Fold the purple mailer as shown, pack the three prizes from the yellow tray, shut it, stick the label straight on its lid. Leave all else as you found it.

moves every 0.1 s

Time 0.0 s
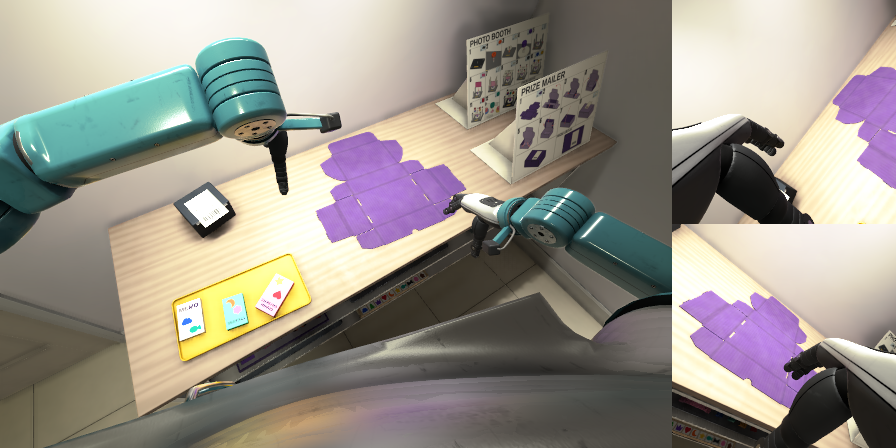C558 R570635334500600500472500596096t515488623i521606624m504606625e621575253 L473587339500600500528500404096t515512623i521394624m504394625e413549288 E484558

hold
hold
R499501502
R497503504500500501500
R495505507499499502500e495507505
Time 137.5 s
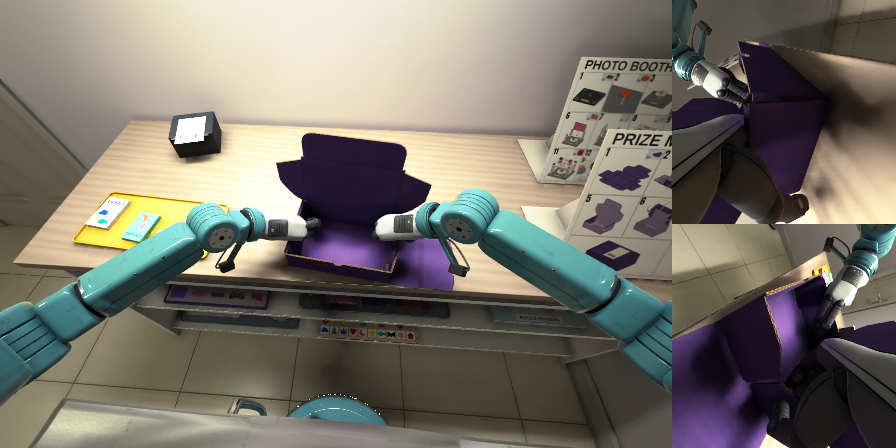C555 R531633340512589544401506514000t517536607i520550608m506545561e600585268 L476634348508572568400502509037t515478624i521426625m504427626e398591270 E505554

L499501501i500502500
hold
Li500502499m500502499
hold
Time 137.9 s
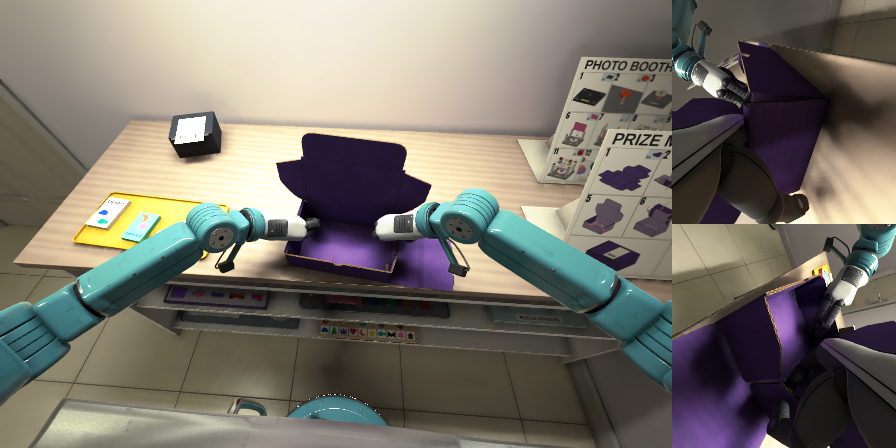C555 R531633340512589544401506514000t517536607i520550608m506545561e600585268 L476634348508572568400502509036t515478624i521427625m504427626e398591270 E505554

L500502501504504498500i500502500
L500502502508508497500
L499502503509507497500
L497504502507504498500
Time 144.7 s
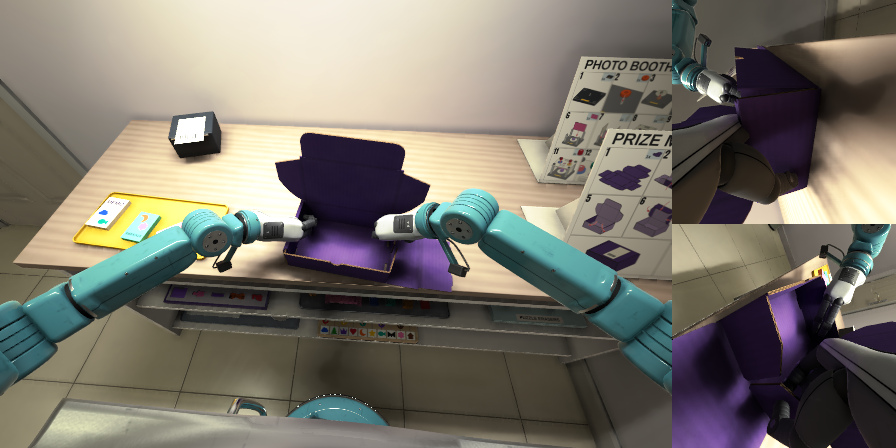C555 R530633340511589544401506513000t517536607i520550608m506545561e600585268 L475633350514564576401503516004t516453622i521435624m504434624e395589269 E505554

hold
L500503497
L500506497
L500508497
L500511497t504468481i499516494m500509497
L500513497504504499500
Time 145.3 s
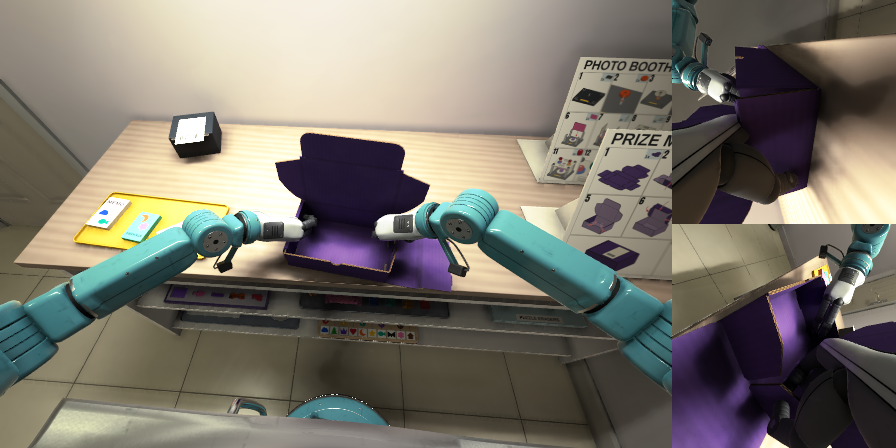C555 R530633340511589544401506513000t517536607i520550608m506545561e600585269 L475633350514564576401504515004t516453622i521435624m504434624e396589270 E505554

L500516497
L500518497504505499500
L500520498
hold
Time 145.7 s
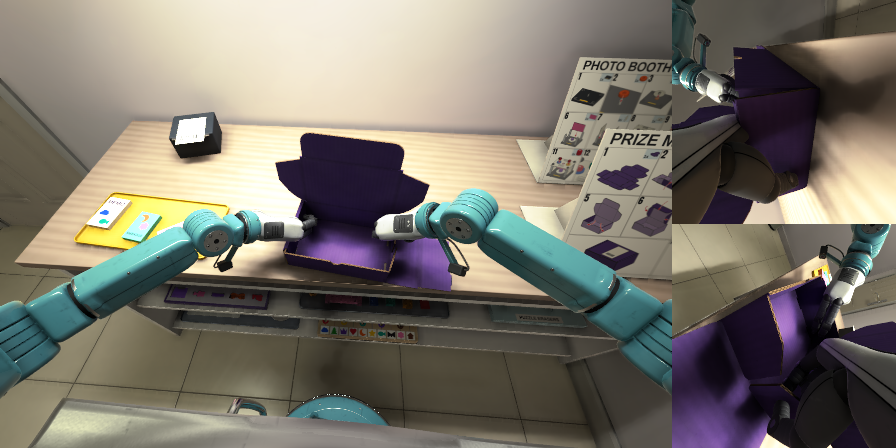C555 R530633341511589544401506513000t517536607i520550608m506545561e599585270 L475633351514563576401503516004t516453623i521435624m504434624e396590270 E505554

L500521497
hold
hold
L500515498502504497500
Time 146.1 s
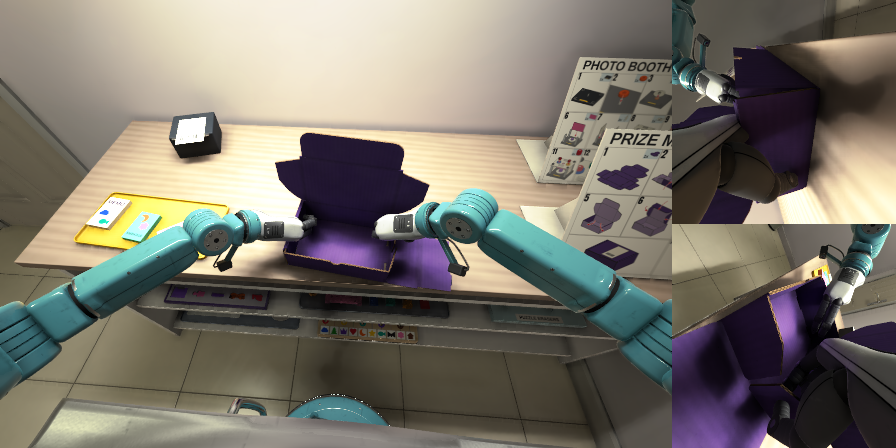C555 R530633340511589544401506513000t517536607i520550608m506545561e599585270 L475633351514564576401503516004t516453622i521435624m504434624e396590270 E505554

L499509499499505498500
L499505500498505497500
L500501499497505496500
L501500499498506497500
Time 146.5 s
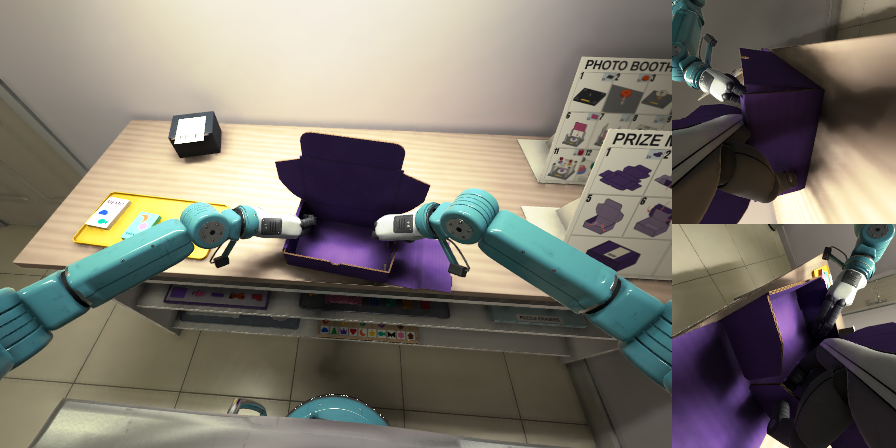C555 R530633339511589544401506513000t517536607i520550608m506545561e600585268 L475633350517568571402506518004t515452622i521434624m504433624e395586273 E505554

L501500499496506498500
L501500499495506497500
L502499500495506496500t504473484
L502499501495506495500t503479489i499512496m500507498
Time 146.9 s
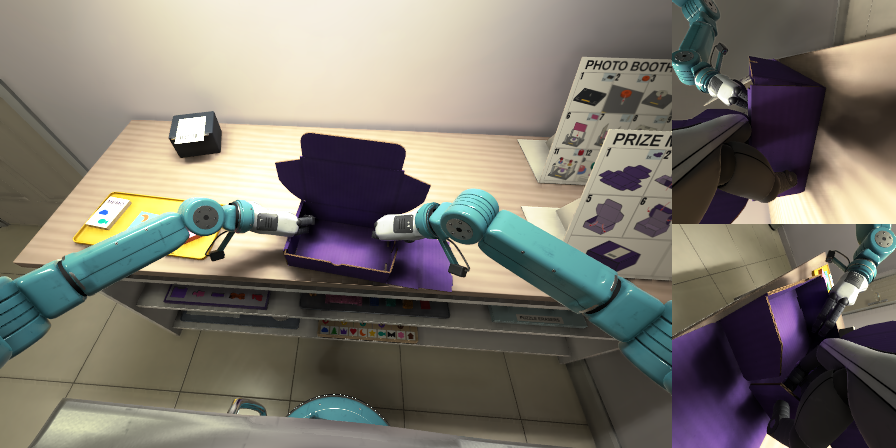C555 R531633340511589544401506514000t517536607i520550608m506545561e600585268 L475633350524572565404510524003t516452622i521434624m504433624e394584275 E505554

L503500501495506494500
L503500500496504496500t504475486i499515495m501509497
Lt504471483i500517494
Lt505469481i500518493m501510496
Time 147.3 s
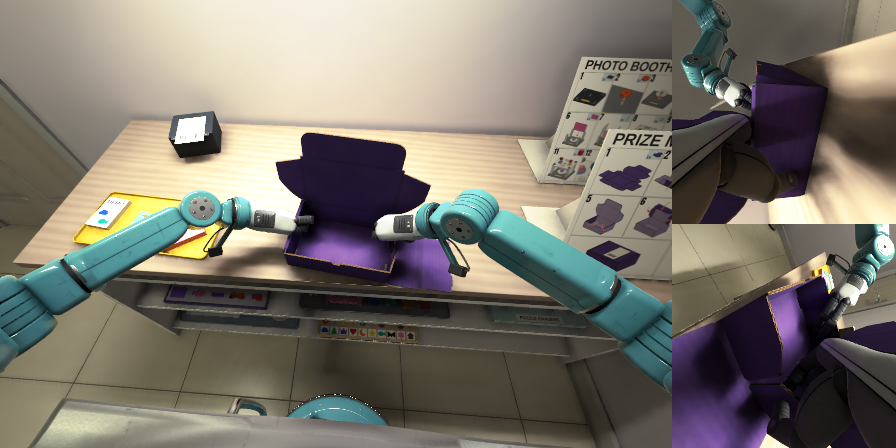C555 R531633340511589544401506514000t517536607i520550608m506545561e600585268 L475633350530573561405515528004t515453622i521435624m504434624e396585276 E505554

hold
Lt504472483i500516494m500509496
L503502499499500501500t503478489i500511497m500506498
L504504499499498503500t502483492i500507498m500504499
L504506499499497504500t502487494i499505498m500503499
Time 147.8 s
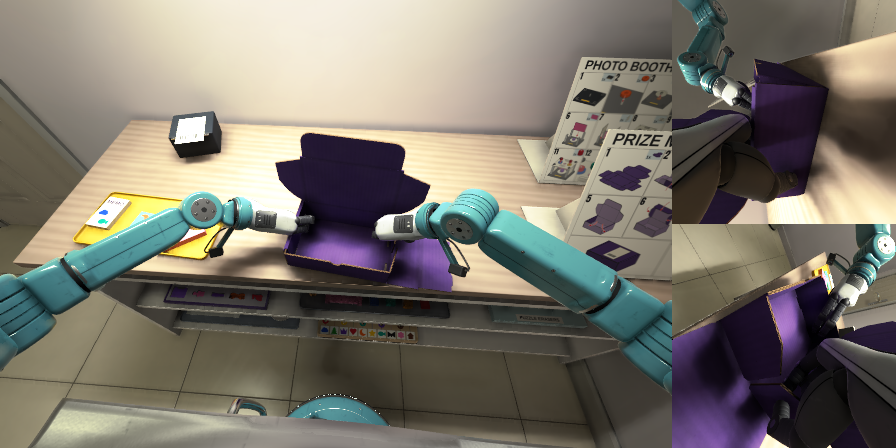C555 R531633340512589544401506514000t517536607i520550608m506545561e600585268 L476633350527574562404513526004t515453623i521434624m504433624e395584276 E505554

L503508499499497504500t501489495i500504499m500502499
L503510499498497504500t502491496i500503499
L504510499498497505500t502492497i500502500
L504509499499498504500t504494498m500502500e502499504
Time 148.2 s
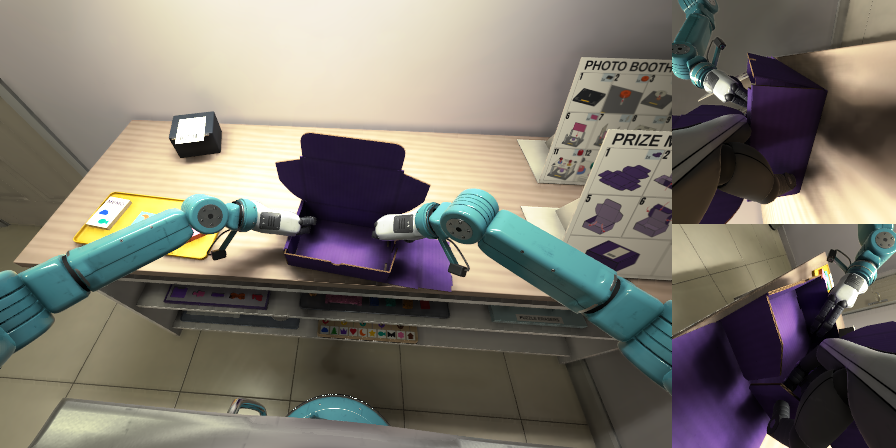C555 R531633340511589544401506514000t517536607i520550608m506545561e600585269 L476634350520575563403508521005t513453622i521433624m504433624e395583277 E505554

hold
Li500501499m500501500
hold
L502506500t505490496i500503499m500502499
L502504500t506479490i500511497m500506498
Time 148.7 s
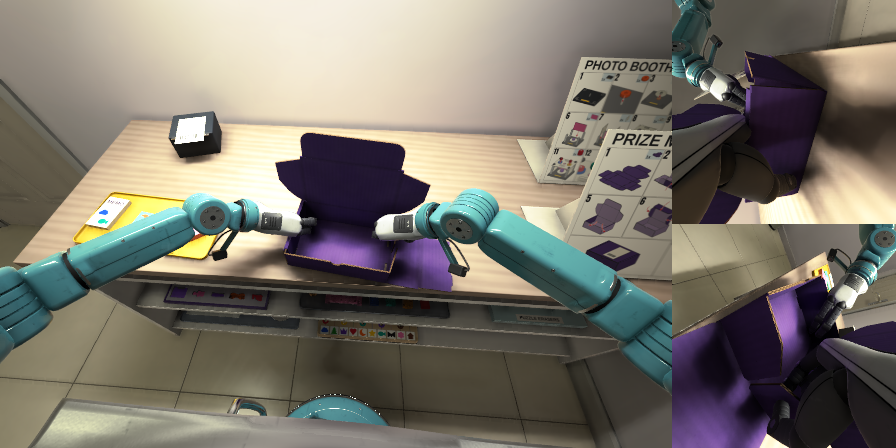C555 R531633340511589544401506514000t517536607i520550608m506545561e600585269 L476635350519576562402507521006t513454623i521433624m504433624e395582278 E505554

L502502500t508469481i500519494m500510496
L503501499t508469481
Lt508468481i499519493m501511496
hold
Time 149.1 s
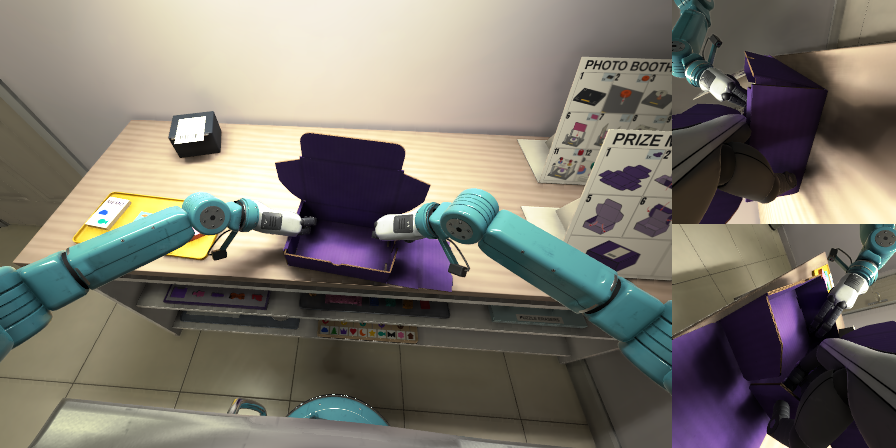C555 R531633340511589544401506514000t517536607i520550608m506545561e600585268 L476634350518576562402506521003t514452622i522435624m504434624e395582278 E505554

hold
Lt504487492i500512499m500513498
Lt505486491i500514497m500514496
L502502500
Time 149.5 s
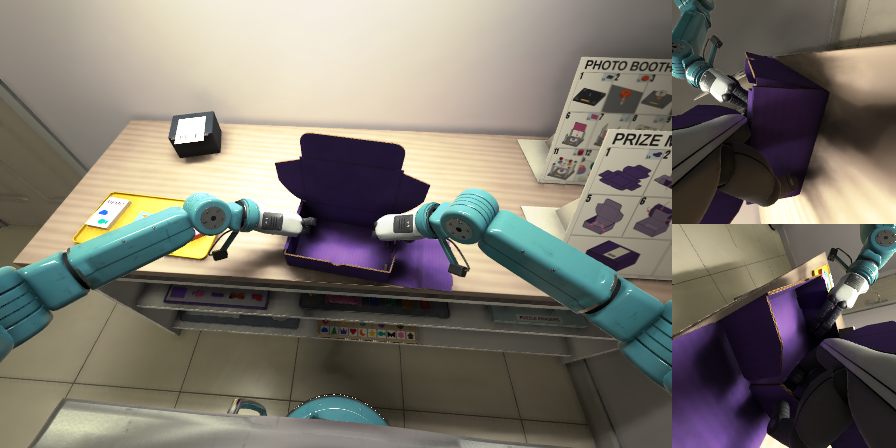C555 R531633340511589544401506514000t517536607i520550608m506545561e600585268 L476634349518576562402506521004t514456623i522438625m504437625e395582278 E505554

Lt505483490i499511497m500510496
hold
Lt504483491
Lt504484491i500510498
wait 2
Rt503519490i503485489
Rt504515498i500494502m500497510
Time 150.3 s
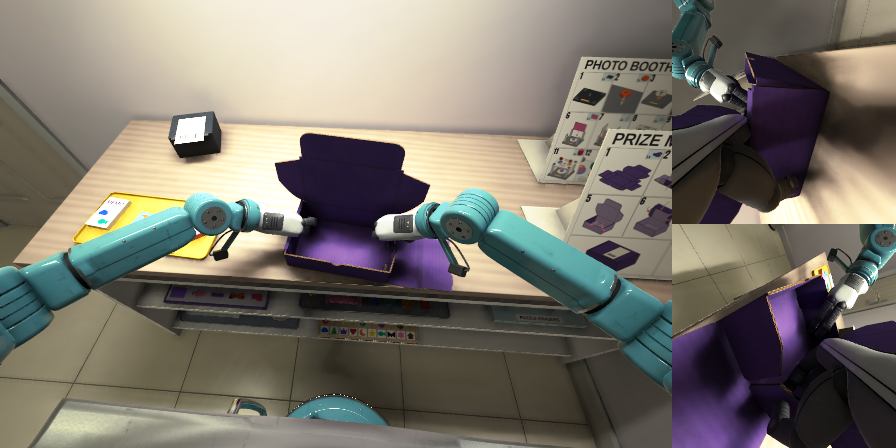C555 R530633340511589544401506513000t517536607i520550608m506545561e600585268 L476634349519576562402507521004t514457621i522438626m504438624e395582278 E505554

Rt501491515i497520518m499501534
Rt499467518i499545518m497531559
Rt493453512i502551510m496556560
Rt499465503i504535499
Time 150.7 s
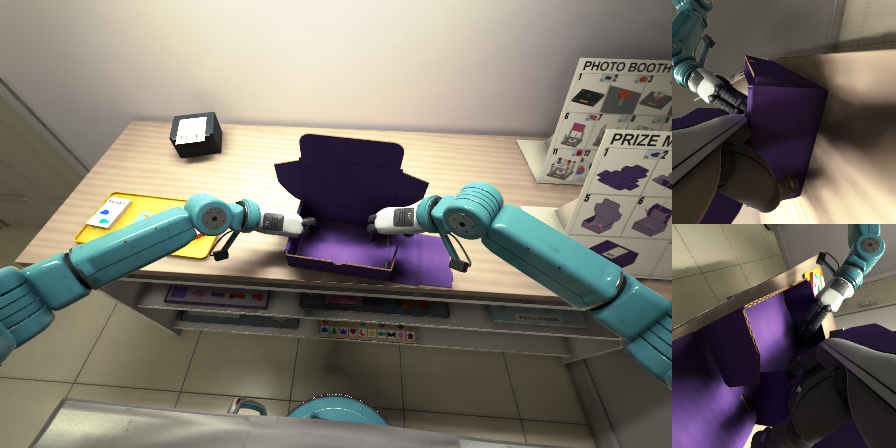C555 R529628341509588547401503514045t515509626i518590627m505547603e601585270 L476635350518576562402506521004t515457621i523438626m504438624e396583279 E505554

R500504503499500500500t500486499i503511498m498543522 L501502503
R498504502499500499500t502508499i503482501m500533509 L501502503
Rt500511500i502484501m502513500
Rm502509500
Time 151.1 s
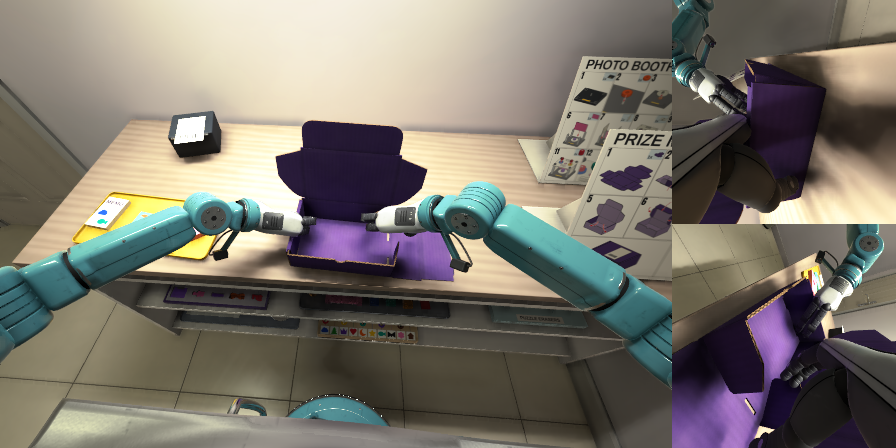C555 R530627341509588547401503514073t515503625i521589625m504594625e601584268 L476634349518576562402506521004t515457621i523439626m504439624e395582278 E505554

Ri501499500m502507501
R500500500m501502501
Rm500499501
Rm500497500
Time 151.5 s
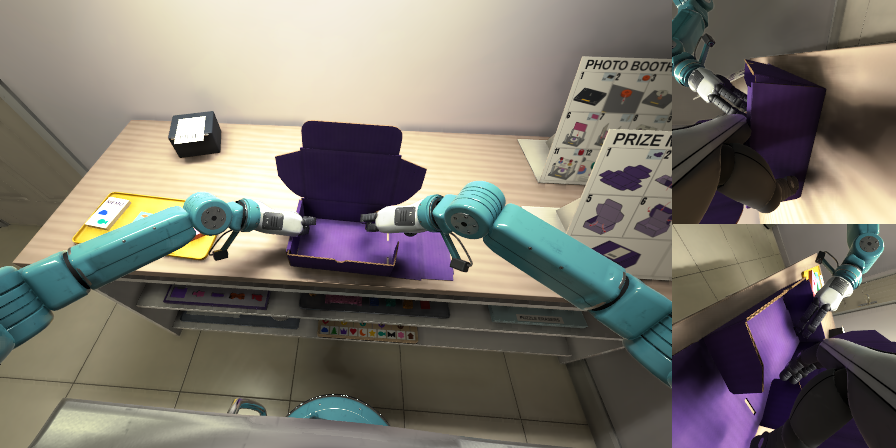C555 R530627341509588547401503514074t515504625i521589625m505597626e601584268 L476634349518576562402506521004t515458621i523439626m504439624e395582278 E505554

Rm500495500
Rm499495499
Rm499495499
hold
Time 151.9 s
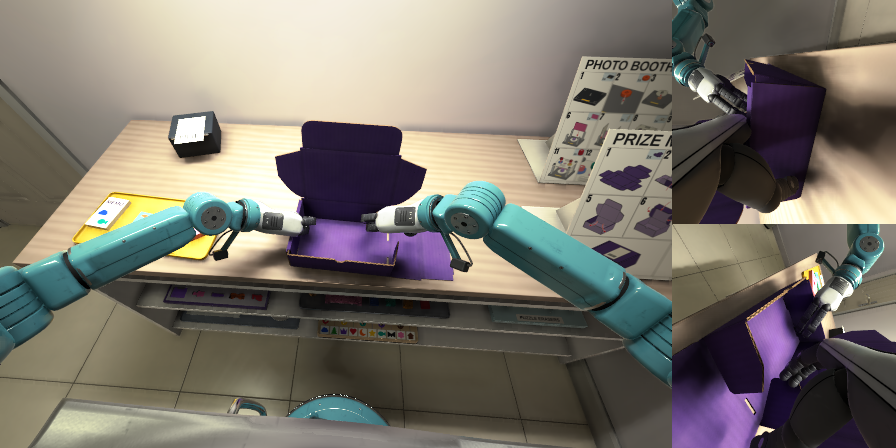C555 R530627341509588547401503514071t515504625i521589625m505591625e601584268 L476634349518576562402506521004t515458621i523439626m504439624e395582278 E505554

Rm499497500
hold
Ri500499500m499498500 Lt502489496i499503500m500499501
R500487500t500503500i500497500m500499500 Lt502492498i498512496m500503499
R500470500t501513500i500491500m500496500 L500503500t503479491i498521491m501508497
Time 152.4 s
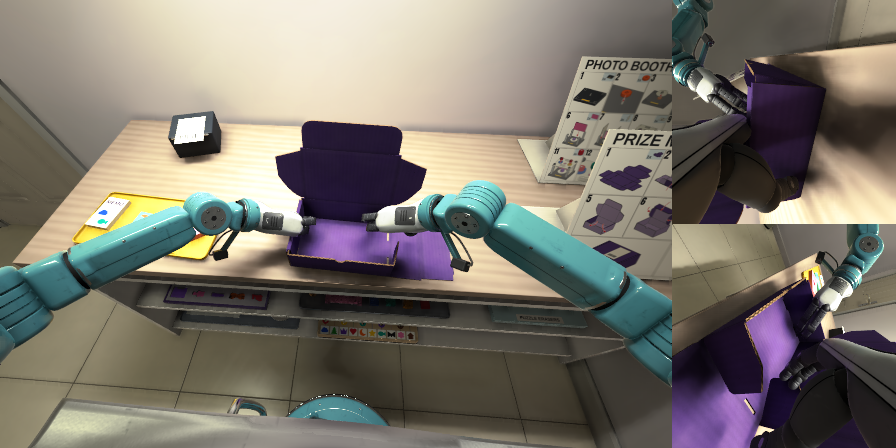C555 R530625341510588547401503514068t515505625i521588625m504588625e601584269 L476634349518576562402506521005t515458622i522439626m504438625e395582278 E505554

R498466501498500500500t501523498i500485499m500493499 Lt505470483i498527487m501512494
R494475502496501501500t500498500i500502500m500500501 Li497525488m501511495
R485483503492502503500i500507500m500503500 Lt505469482i497525488
R475487505486504505500 L500503500t505470483
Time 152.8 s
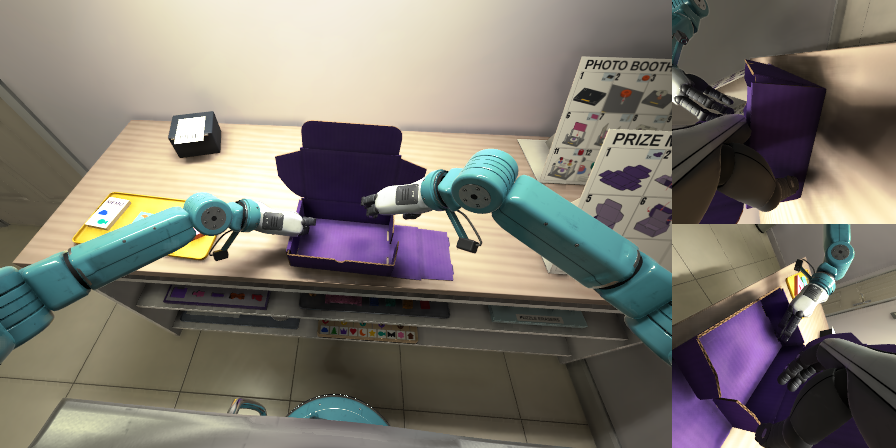C555 R527614341508591541401502516059t515512625i521584625m504586625e600580274 L476634349518576562402507521003t515458622i523440625m505440624e395582278 E505554

R465490507484504506500
R460494507485504506500
R457498507490503504500
R456500508
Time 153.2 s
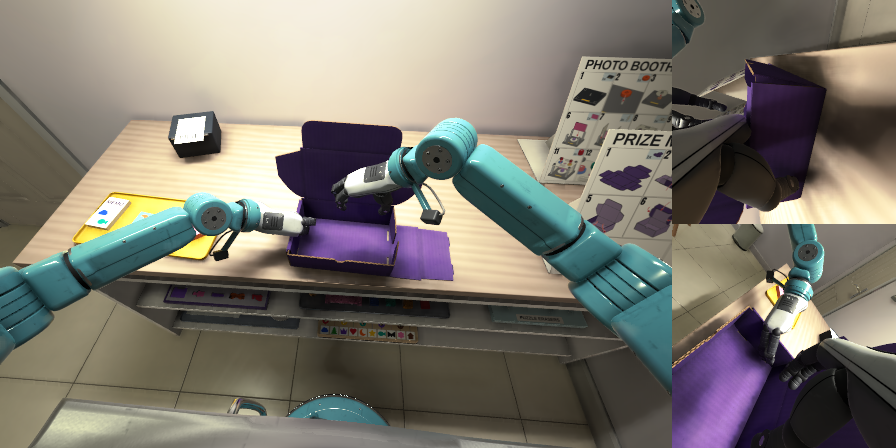C555 R510611343503598521402498521066t515507625i521587625m504588625e585579284 L476634349518576562402507520003t515458622i523440625m505440624e395582278 E505554

R456503510499501500500
R457505511
R463509509
R471512507
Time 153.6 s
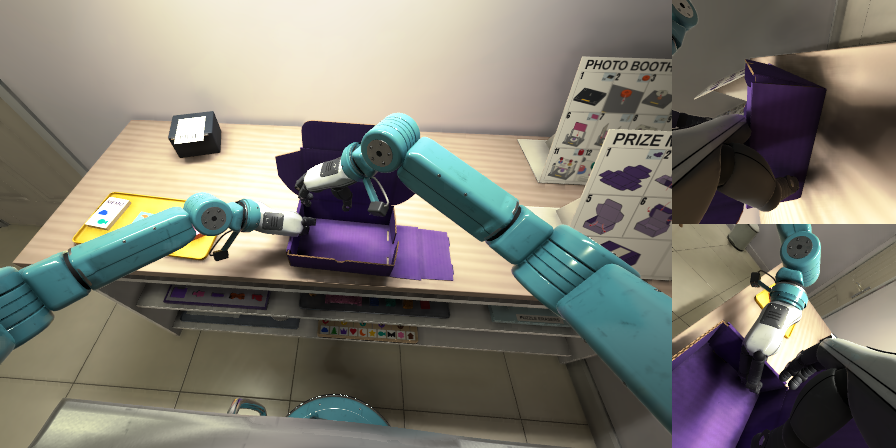C555 R494613347503598520402499522066t515506625i521587625m504588625e569578290 L476634349518576562402507520003t515458622i523440625m505440624e395582278 E505554

R483510505
R493505502
Lt506469482
hold
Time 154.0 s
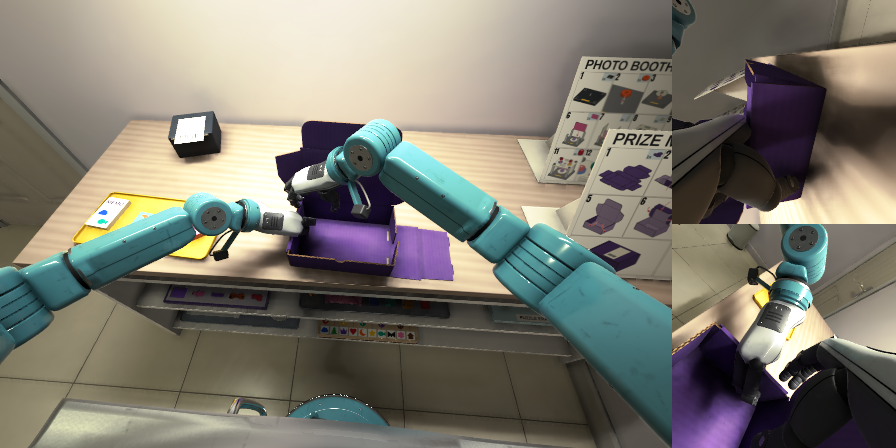C555 R488616348503598520402499522066t515506625i521587625m504588625e564578290 L476634349518576562402507520003t515458622i523440625m505440624e395582278 E505554

hold
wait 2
R500499500
R500498499
hold
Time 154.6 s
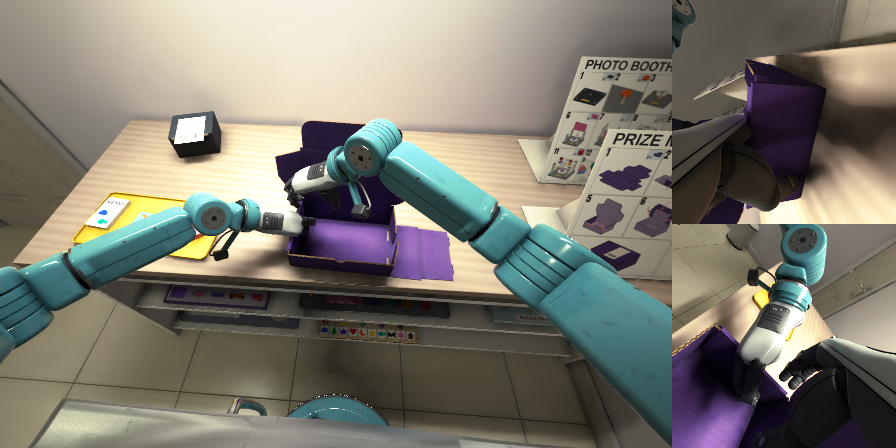C555 R488616348503598520402498522066t515506625i521587625m504588625e565578290 L476634349518576562402507521003t515457622i523440625m505440624e395582278 E505554

hold
hold
R501507502
R501513502500500501500
R501514501
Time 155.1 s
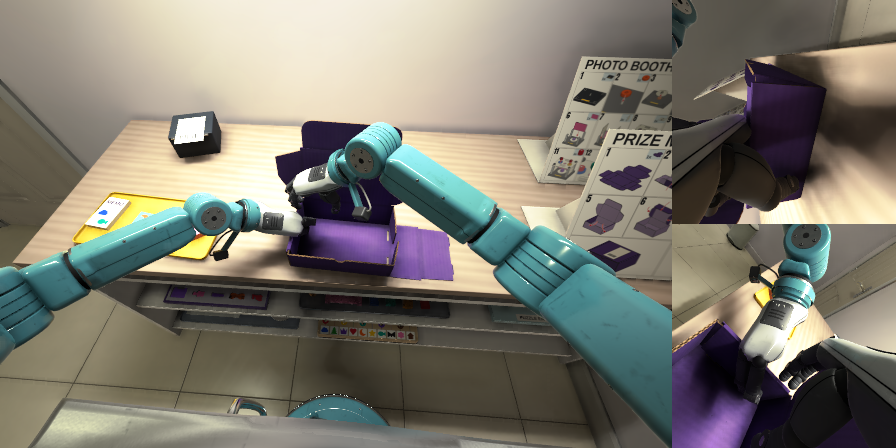C555 R488618348502598521402498522066t515506625i521587625m504588625e565579290 L476634349518576562402507520003t515458622i523440625m505440624e395582278 E505554

R501512501
R500511501
R501513500
R502514500m500501501
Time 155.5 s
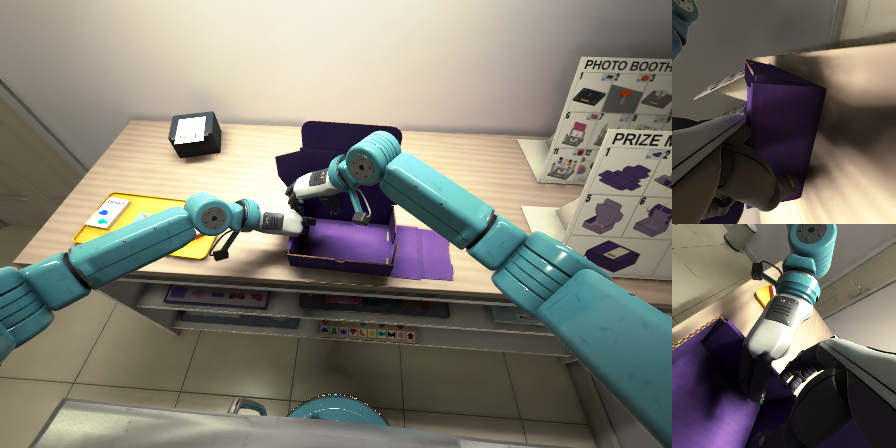C555 R488620349500598521402495522066t515506625i521588625m504586624e565580289 L476635350518576562402507520003t515458622i523440625m505440624e395583278 E505554

R502515500i500498501
R502515500
R503515500i501499501m501503502
Rm501504502
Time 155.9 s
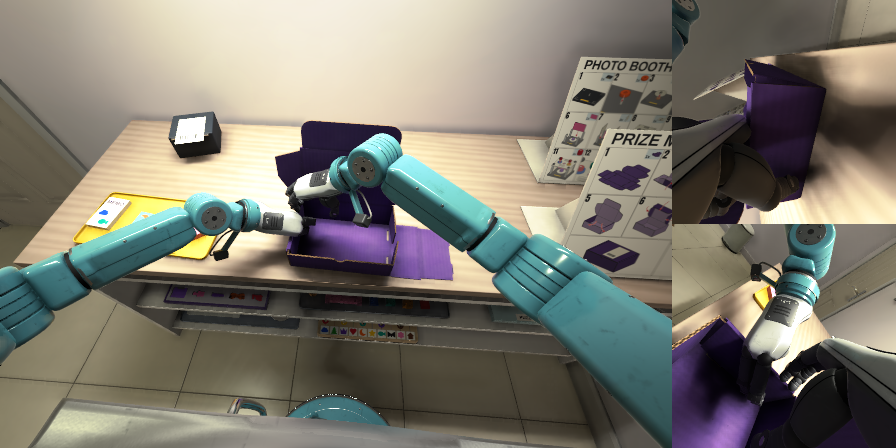C555 R487620349498597522403493521065t515506625i521587625m504585625e565581289 L476635350518576562402507520003t515458622i523440625m505440624e395583278 E505554

hold
Rm501505501
R503518499m501506501
R505520499
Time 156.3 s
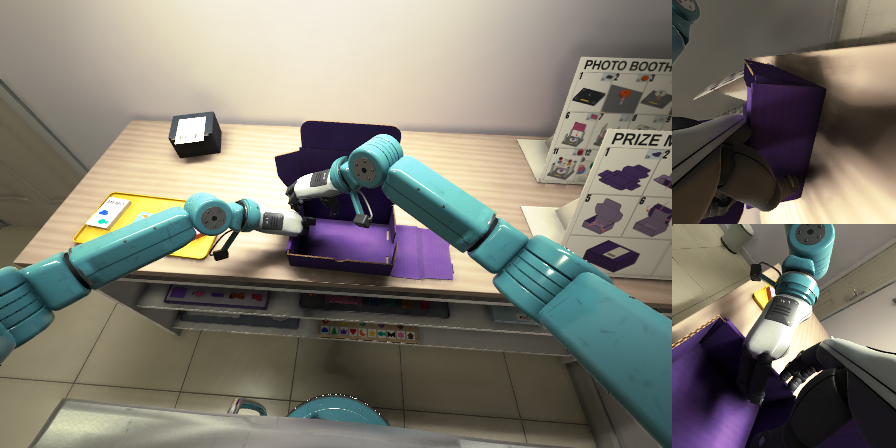C555 R487621349498597523403493521065t515506625i521588625m504585625e565581289 L476635350518576563402507520003t515458622i523440625m505440624e395583278 E505554

R506523499
R506525499m501506502
R506525499
Ri501497501m501506502
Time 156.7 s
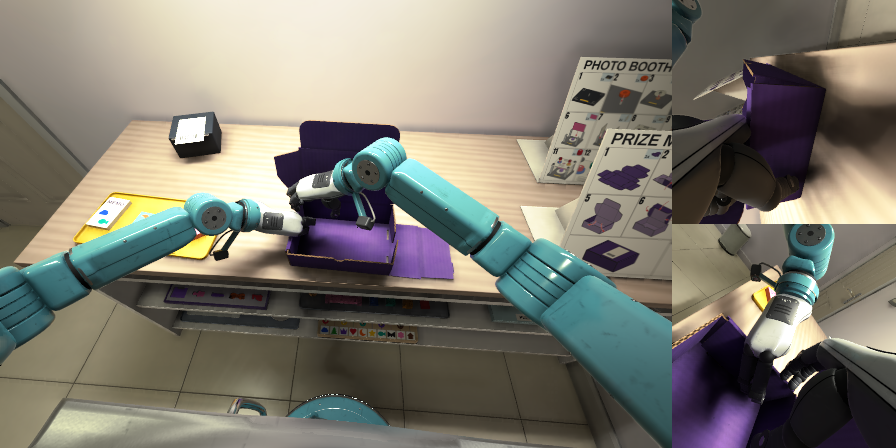C555 R488621349496597523403490521067t515506625i521590625m504587625e566582288 L476635350518576563402507520003t515458622i523440625m505440624e395583278 E505554

Ri501496501
Ri501495501 Lt507468481i497524489m500510496
Ri501494501 Lt505472485i497521491m500509497
R505525500 Lt502488495i499509497m500504499
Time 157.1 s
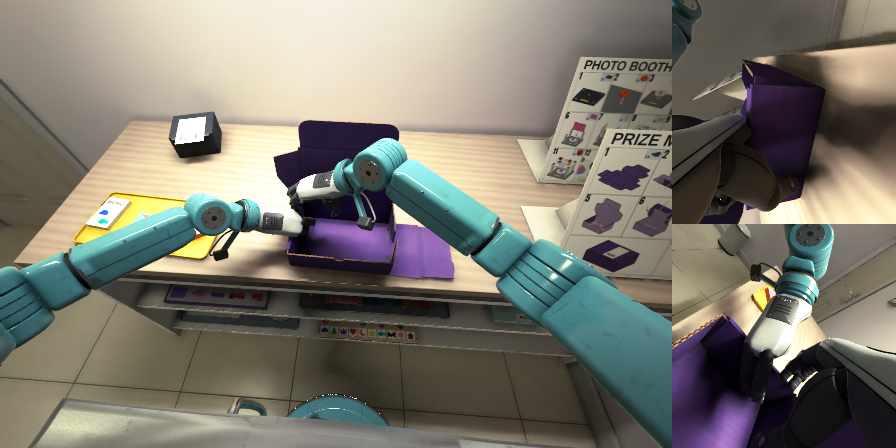C555 R488621349495597524403490521068t515506625i521590625m504587625e566582288 L476635350518576562402506521003t515458622i520440625m505440625e395583278 E505554

R506526499i501493501 L502503500t500501500i501500500m500500499
R507527499i501492501 Li502499500m500499499
R508528499i501490501 L503502500t501501500i501498500m500498500
R509528499i501486502m501503501 Lt501500499i501498499m500497500
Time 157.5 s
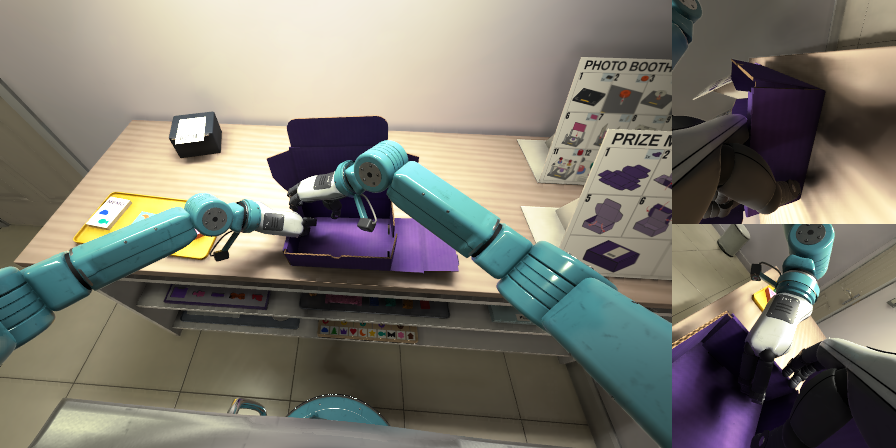C555 R488622349494597524403489521072t515506625i521597624m504590626e567583288 L476635350518576562402506521009t514463623i522439625m505438624e395583278 E505554

R510528499i501483502m500502501 L503501501t501503499i501495500m500495500
Ri501480502m500501500 Lt501507500i500494500m500496500
Ri501477502m500499500 Lt501508501i499494501m500498501
Ri502475501m500499499 Lt501508501m500500501
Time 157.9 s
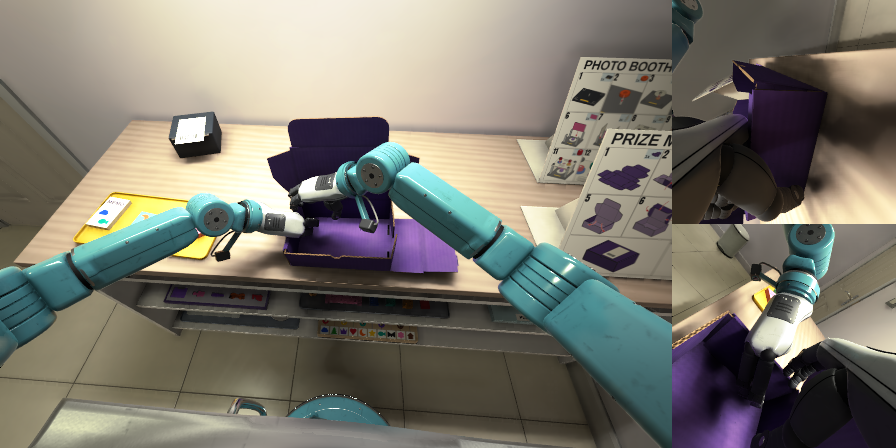C555 R488622349493597524403488521073t515506625i520598624m504590626e567583287 L477635349518576562402506521020t515469623i522434625m505434624e396583279 E505554

Ri502473501m500499499 Lt500503501i498497500
Ri502472501m500499500 Li499501500
Ri502472501m500499500 Li500502500
Ri502471500 L500502503i500503500
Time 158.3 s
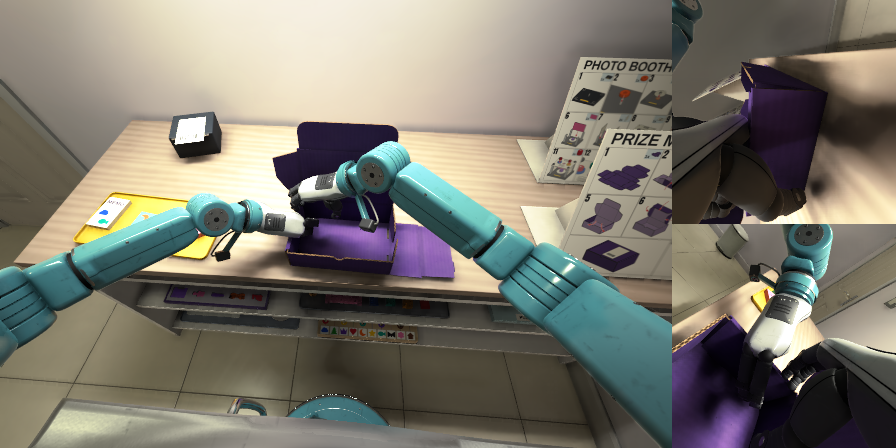C555 R488621349493597524403488521068t515506625i520592625m504587626e567583287 L477635349518576562402506521023t515472624i521433626m505435625e396583279 E505554

Ri502472499
Ri502473499 L500502503i500501500
Ri502473499m500502500
hold
Ri502473498m500503500
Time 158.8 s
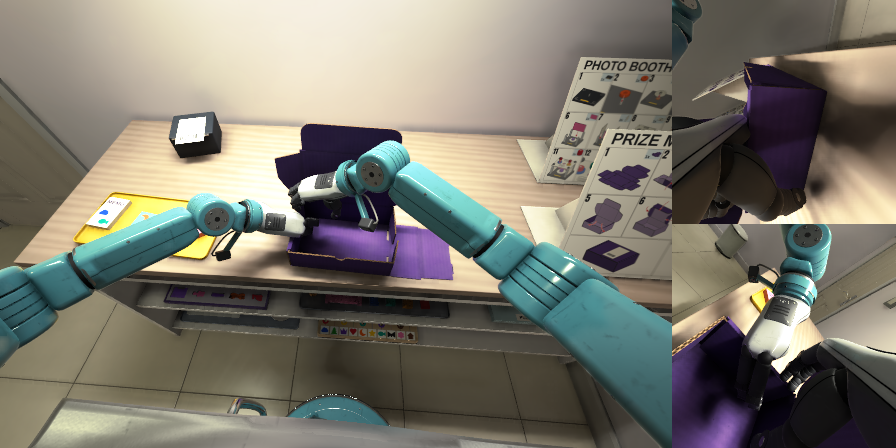C555 R488621349493597524403488521066t515506625i521589625m504585625e567583287 L477635350518576562402506521023t515472624i521435625m505435625e396583279 E505554

R508528499i502473498m500504500
R504522500
R502515500i502473498m500505500
R501509499i501474498
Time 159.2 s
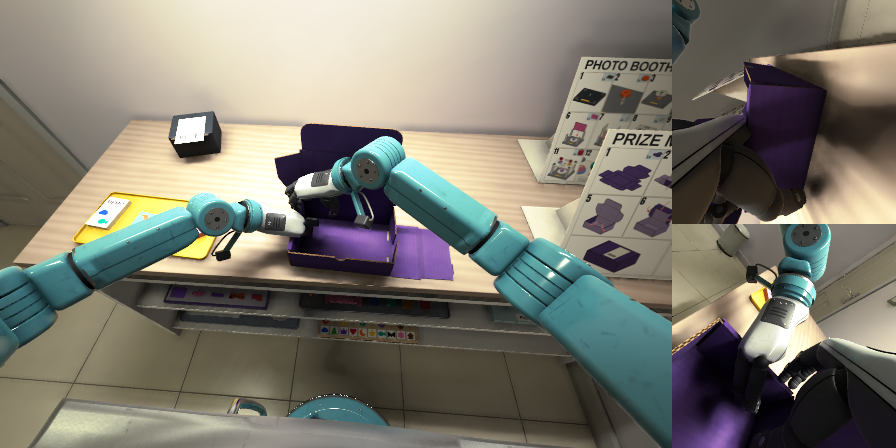C555 R487620349496597523403491522065t515506625i522583626m504589625e566582288 L477635349518576562402506521023t515472624i521435625m505435625e396583278 E505554

R504502498m500501500
R507495498i500482498m500498500
R508487498i500488498 L497501502499500500500m499502500
R513481497i500492498 L496501501498500501500i500503499m499504499
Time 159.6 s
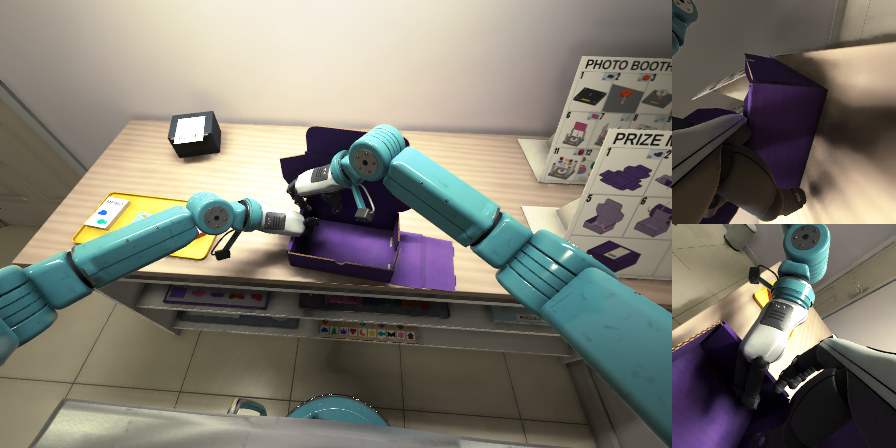C555 R489616348501598521403497522055t515506625i522565624m504588625e566580289 L477635349518577561402507521024t515472624i521434626m504433625e396583278 E505554

R514482496i500513501 L499499499497500501500i500503499
R514488496i499520502 L501498498495499501500i500501500m500503500
R513492496499501500500i499518501 L500497498493499502500m500501500
R512494495499503501500i499510500 L500496497492499502500m500499500
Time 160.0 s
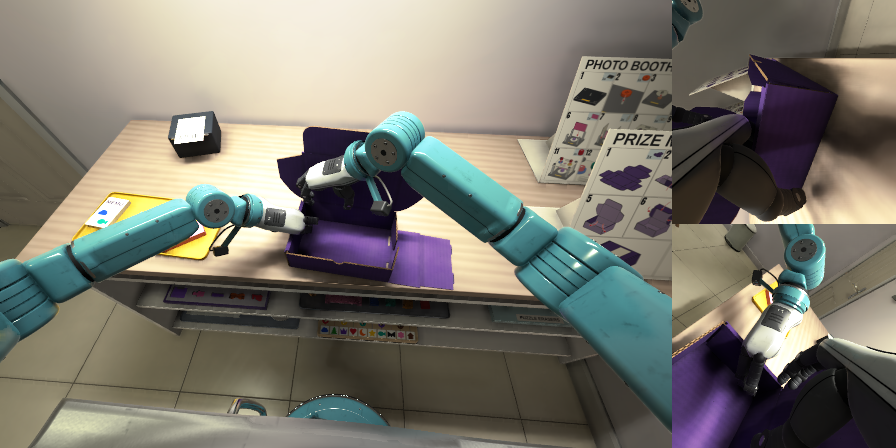C555 R496611346502598520403497523065t515506625i522585626m504588625e572578289 L477634348516582555402506519022t515472624i521435626m504436625e396582280 E505554

R512496494499504502500 L501495496491498502500
R512497494499505502500 L501495496489498502500
R511497494499506503500 L500495496487498503500
R511497494498507503500e514502493 L500494496486498504500
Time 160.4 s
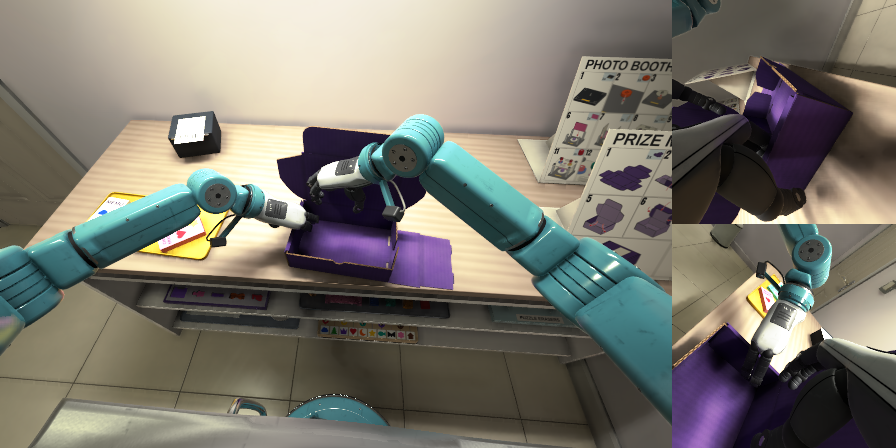C555 R500609344500598519405494531066t515506625i521587626m504588625e577580286 L477632346511591541401505515023t515472624i521435626m504434625e397579283 E505554

R511498493498508503500 L501493495485498504500
R510498493498509504500 L500493494484497504500
R509499493498509505500 L500493494483497504500
R509500492497510505500 L500492495482497504500
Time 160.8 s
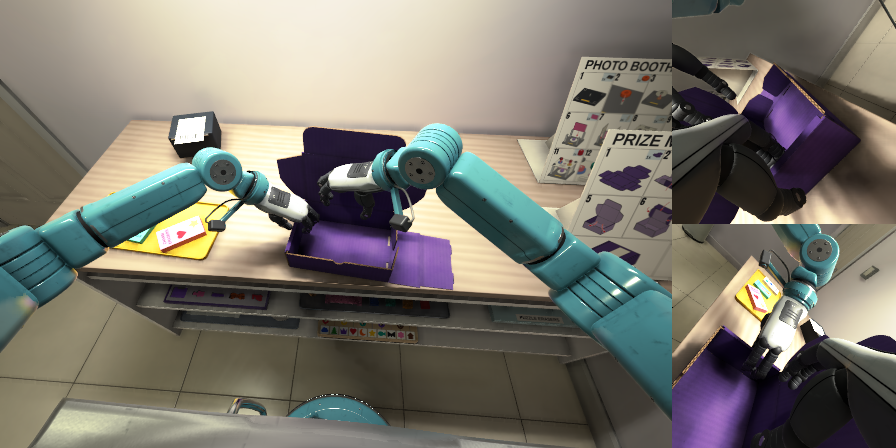C555 R504609341496599516411489543066t515506625i521587626m504588625e583582283 L476629343504598518401502511023t515472624i521435626m504434625e401577288 E505554

R508500493497509504500 L500493495484498504500
R504500496499505502500
R501500499500502500500
L500500500
